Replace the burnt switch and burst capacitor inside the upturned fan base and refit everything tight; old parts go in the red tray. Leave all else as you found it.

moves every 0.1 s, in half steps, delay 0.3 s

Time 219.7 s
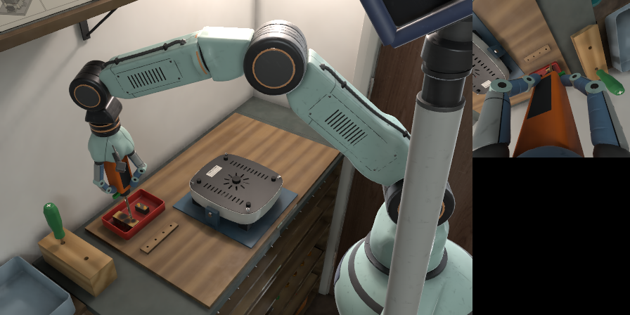C538 R440663443505600508400504507038t500472646i520512645m474516646e521577424

R585506574518500488500
R583506573515500489500
R583506573515502489500
R585506574518502488500
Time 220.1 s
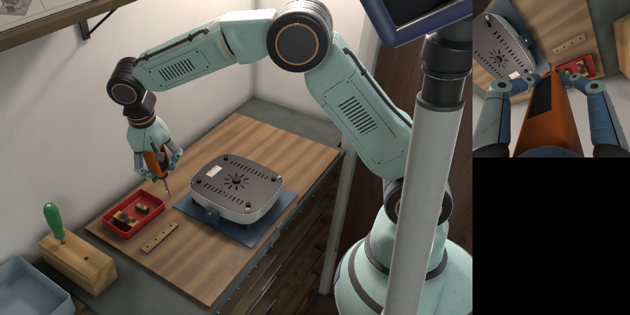C538 R459665458513597519401511509038t500472646i520512645m474516646e530570427

R585508574518500488500
R586508572517500489500
R585506574517502489500
R585506574517502489500m545470460
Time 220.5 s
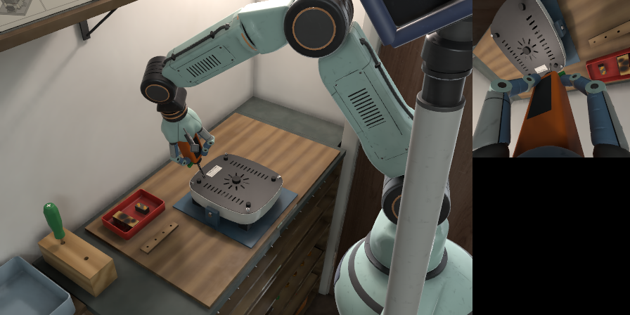C538 R478667474520593530402518511038t500472646i520512645m474516646e537565430

R583506573518500488500
R585508574518500488500
R581510572517502489500
R572516562514502491500
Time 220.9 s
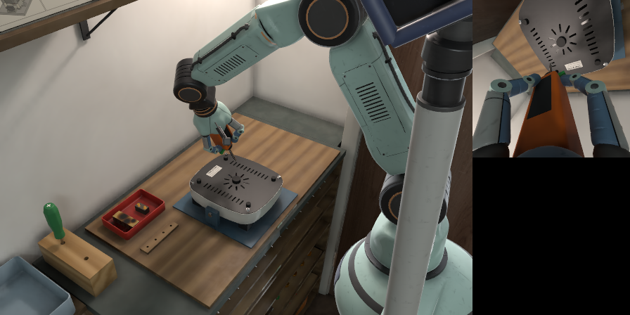C538 R497669490527587541404524514038t500472646i520512645m474516646e543563433

R559528553512500492500
R538550534508500495500
R519570518505500498500
R504576506
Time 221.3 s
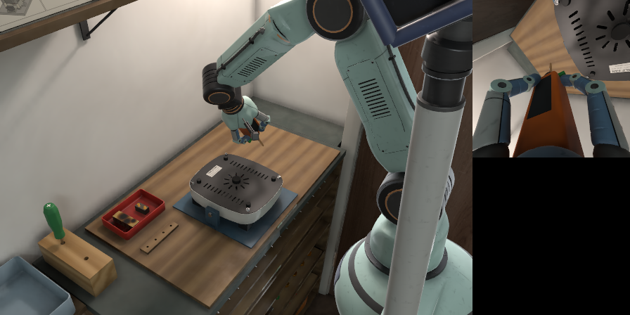C538 R514672504534580549406529517038t500472646i520512645m474516646e545563438

R496566499
R492548488
R489530483
R489518483
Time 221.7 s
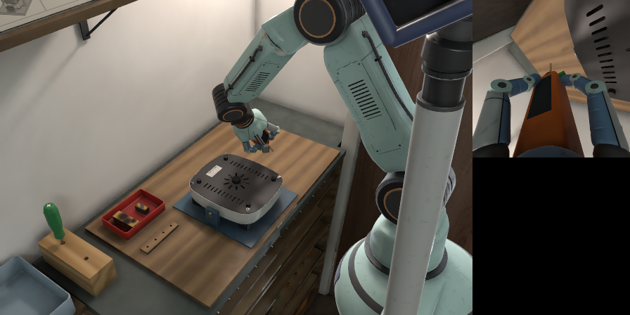C538 R518686508535578552406530518038t500472646i520512645m474516646e538570444

R491512486i458476462m545469459
R493508491500500500500
hold
hold
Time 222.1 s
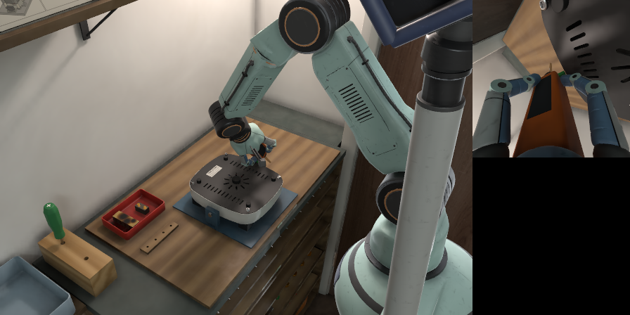C538 R516692505535578552406530518038t500472646i520512645m474516646e534573444

hold
R509486510
R514472520
R514458520
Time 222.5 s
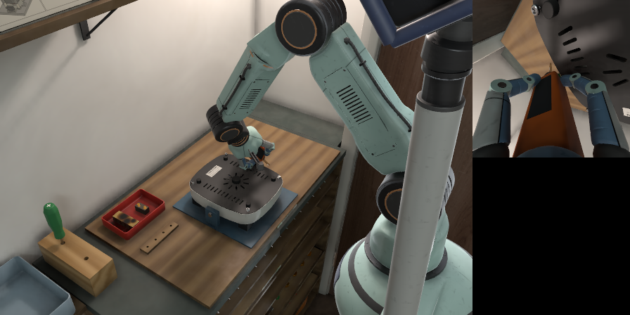C538 R516693504535578552406530518038t500472646i520513645m474516646e534573444

R510446513
R506428507
R501416503
R497410501
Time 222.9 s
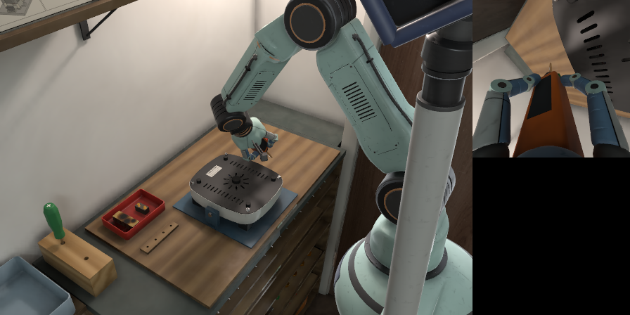C538 R518685508535578552406530518038t500472646i520513645m474516646e539568443

R493416502495500502500i459476463m546469458
R477430504483500511500
R458448509473502520500
R440472515462502526500
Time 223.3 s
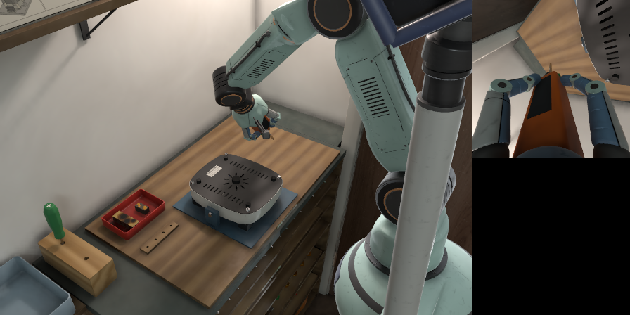C538 R518667508534579551406530517038t500472646i520513645m474516646e548561437

R431490518454500531500
R426500520450498534500
R431502518455498534500
R450504513467500524500
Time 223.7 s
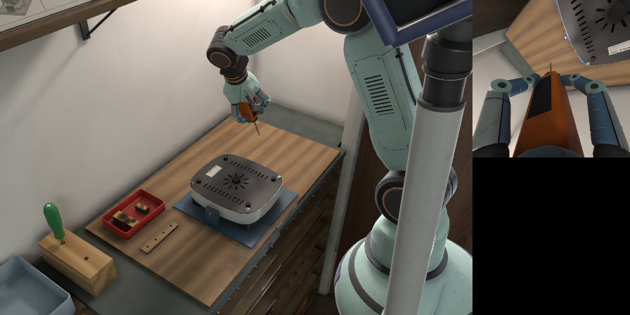C538 R506661510519594527402516512038t500472646i520512645m474516646e550562441

R469506507479500515500
R486504503490500509500
R495502502
hold
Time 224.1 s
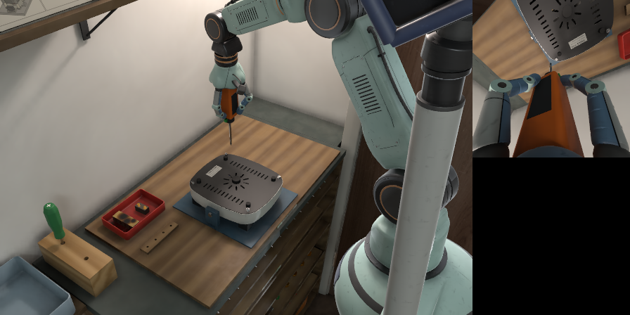C538 R494662512501600502400501509038t500472646i520512645m474516646e547568450

R500500500
Rt499539475i460476464
hold
hold
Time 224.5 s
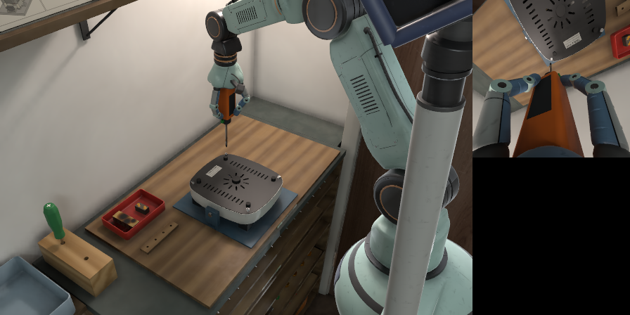C538 R493662512499600501400499510038t500472646i520512645m474516646e547568451

hold
hold
R500496494498500499500
R500496489496498500500
hold
R501498498498500499500
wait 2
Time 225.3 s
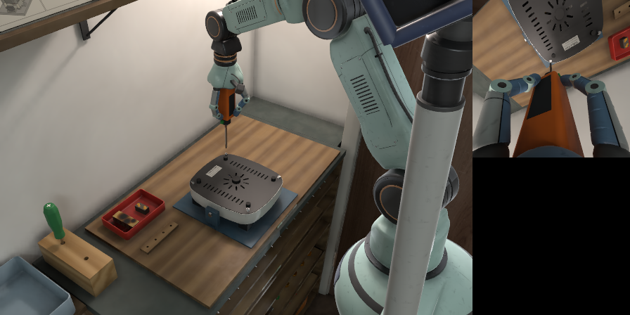C538 R493662511499600499400499509038t500472646i520512645m474516646e547568451

hold
Rt499540475i460476465m546469457
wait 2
R500510500
R500520500
R499524502
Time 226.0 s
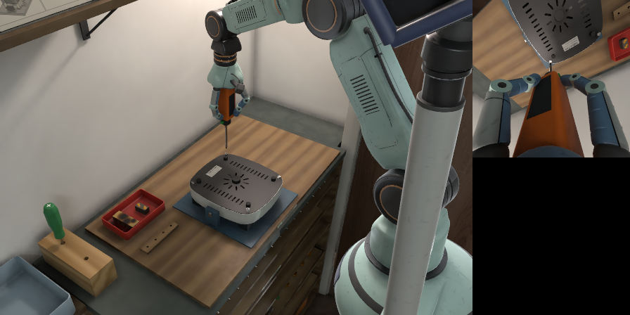C538 R493662511500600499400500509038t500472646i520512645m474516646e547568451

R499522502
R500520500
R500518500
R501518498
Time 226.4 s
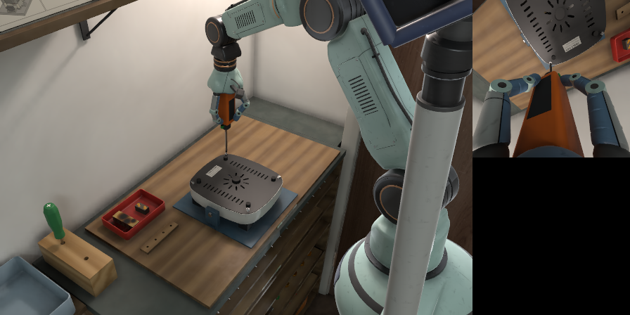C538 R493667511500600498400500509038t500472646i520512645m474516646e545570452

hold
Rt500539475i458475460m546473460
hold
hold
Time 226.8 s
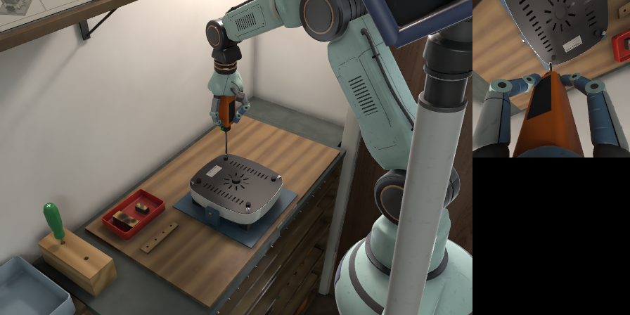C538 R493668511499600499400499509038t500472646i520512645m474516646e545570452

R500516500
hold
hold
R500516500
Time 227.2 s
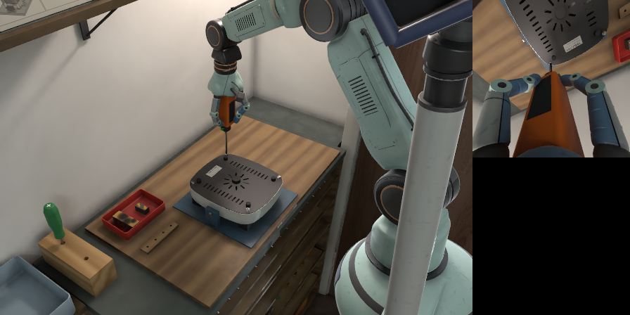C538 R493668511499600499400500509038t500473645i520512645m475516646e545570452

hold
R500516500
hold
R500516500
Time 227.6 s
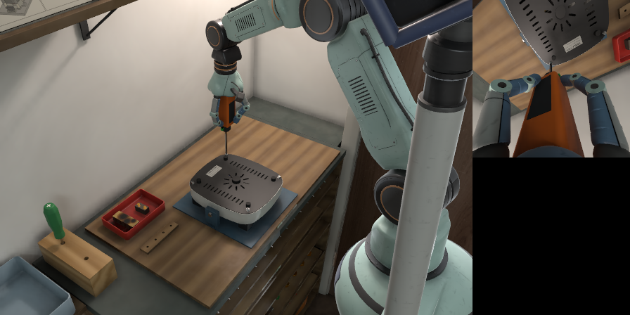C538 R493668511499600499400500509038t500473645i520512645m475516646e545570452

hold
R500516500
hold
R500516500
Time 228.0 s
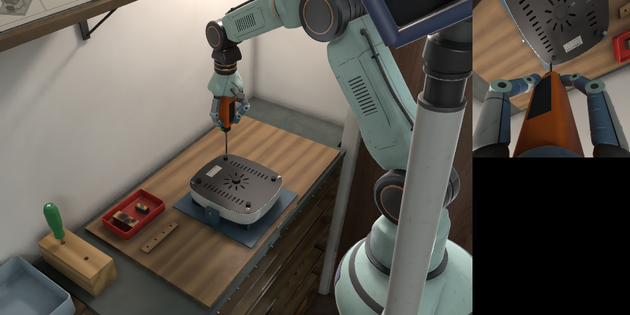C538 R493668511499600499400500509038t500473645i520512645m475516646e545570453

hold
R500516500
hold
R500516500
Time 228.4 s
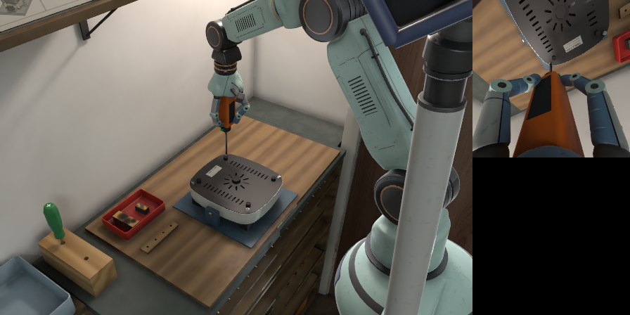C538 R493668511499600499400500509038t500473645i520512645m475516646e545570453

hold
R500516500
hold
hold
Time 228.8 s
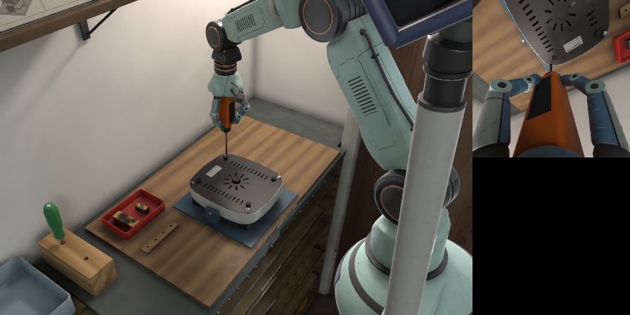C538 R493668511499600499400500509038t500473645i520512645m475516646e545570453

hold
R501516498
hold
hold
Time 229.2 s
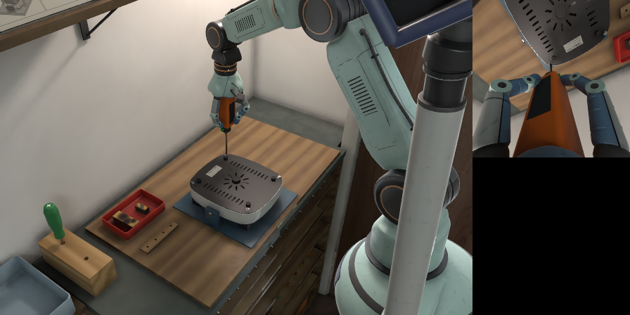C538 R493669511499600499400500509038t500473645i521512645m475517646e545570453

hold
Rt500537476i455479460m542468461
R501514498t500537477i453483460m539465462
Ri451485460m536463463
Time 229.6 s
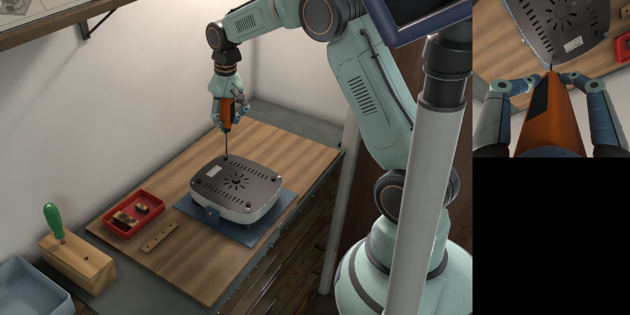C538 R493669511499600500400499508037t500474645i524507645m480521645e545570453

hold
Ri451486459m536461462
hold
Ri450487459m535460462
hold
Ri450488459m535459461
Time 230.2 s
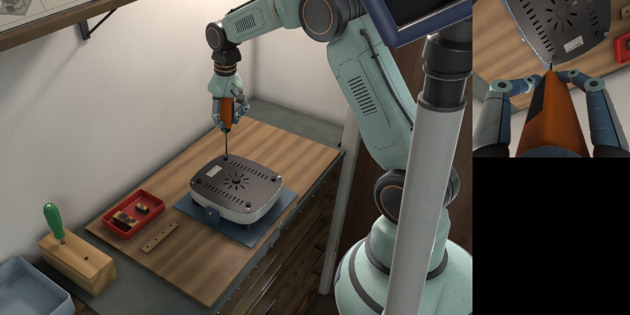C538 R493669511499600500400499507037t500474644i524506645m481522645e545570453

hold
Rt501537477i450489459m535458460
Rt501537477i449490459
R501510498
R501504498t501537477i449491459m534457459
R500502500
R500500500t501537477i449492459m534456460
R503500499498498499500
R503500499498490499500t501537477i448492459m533455459
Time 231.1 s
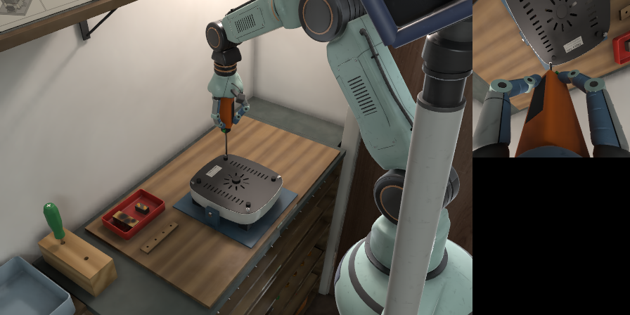C538 R493669511499600499400499506037t500474645i523507645m480521645e545570452

R500498500500492500500t501537477i449492459
R500496500t501537477i449492459m534455459
R502490501t501537477
R502484501t501537477
